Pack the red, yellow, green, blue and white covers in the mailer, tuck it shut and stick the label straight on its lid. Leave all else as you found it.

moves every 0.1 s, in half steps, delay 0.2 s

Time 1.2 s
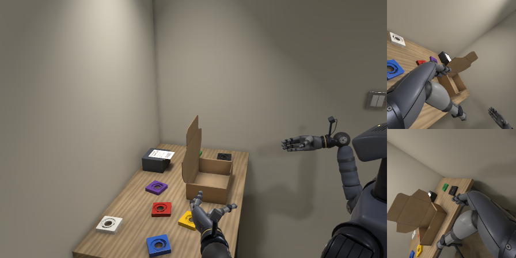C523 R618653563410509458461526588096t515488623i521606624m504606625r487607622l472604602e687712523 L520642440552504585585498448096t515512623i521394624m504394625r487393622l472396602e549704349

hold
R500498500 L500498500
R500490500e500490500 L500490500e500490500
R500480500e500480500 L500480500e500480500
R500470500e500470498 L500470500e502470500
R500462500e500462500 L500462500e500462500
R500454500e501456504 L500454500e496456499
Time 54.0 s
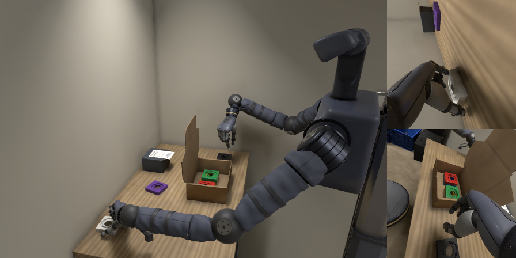C523 R547661582513599490438500422013t515527624i515566625m506543574r490540566l479539560e625639590 L424690470426566514481500402061t515505625i515401626m506457574r490460566l478461560e526644414

Lt500497500i500502500
Lt500489500i500510500
Lt500489500i500510500
Lt500490499i500509499
Lt500499500i500499500
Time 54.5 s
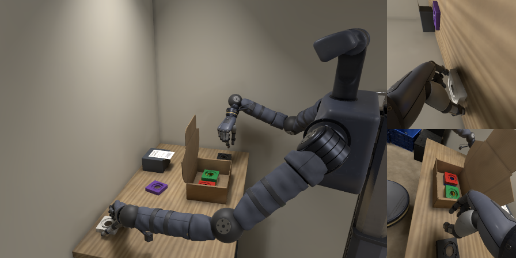C523 R547661582513599490438500422013t515527624i515566625m506543574r490540566l479539560e625639590 L424690470426566514481500402050t515498625i515408626m506457574r490460566l478461560e526644415

Lt500492501i501507501m500500498r500500498l501500498
Lt500485501i501516501m500500497r500500497
Lt500482500i501520500m500500497r500500497l501499497
Lt501481499m500500497r500500497
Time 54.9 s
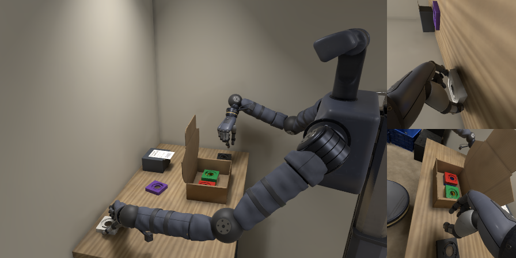C523 R547661582513599490438500422013t515527624i515566625m506543574r490540566l479539560e625639590 L424690470426566514481500402046t515495625i515410626m506457572r490460564l479461558e526644415

Li501519499m500500497r500500497l501500497
Lm500500497r500500497l500500498
Lm500500497r500500497l500500498
Lm500500497r500499497l500500498
L500498500
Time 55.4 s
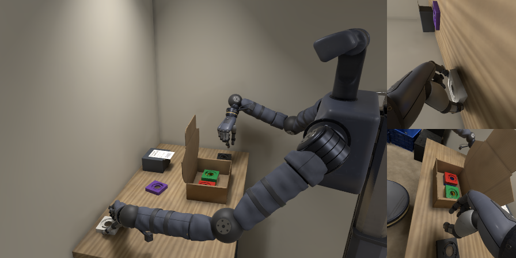C523 R547661582513599490438500422013t515527624i515566625m506543574r490540566l479539560e625639590 L424690470426566514481500402046t515495625i515411626m506456567r490460560l479460555e526644415

L504486501m500500497r500499498l500499498
L512470502
L540462505
L570462508500502500500m500499499r500499499l500499499
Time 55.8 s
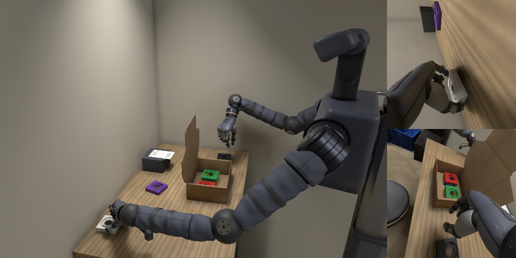C523 R547661582513599490438500422013t515527624i515566625m506543574r490540566l479539560e625639590 L425687470426566514481500402046t515495625i515411626m507456564r490459557l478459552e527644412

L594466511
L603468512500502500500
L605472513500504498500m500499500r499499499
L605472515
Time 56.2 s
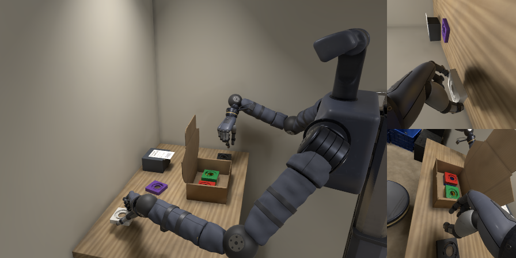C523 R547661582513599490438500422013t515527624i515566625m506543574r490540566l479539560e625639590 L444679472426566515480499402046t515495625i515411626m506455563r490458557l478459551e536648397

L605474515500504498500
L605476515e547512466
L605478517500504500500e547516476
L602478522
